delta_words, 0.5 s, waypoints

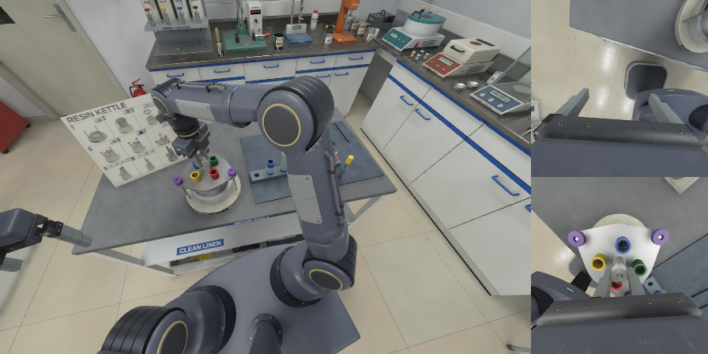R -214 456 388, 0 100 0, 33 0 94, 27. L -427 373 78, 0 100 0, 93 0 37, 110. Base. Head -22 55. Camera 659, 0 82 57, 100 0 0

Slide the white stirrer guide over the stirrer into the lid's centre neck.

R down 19 tipaway 0 close 27 L right 0 tipaway 0 B500500500
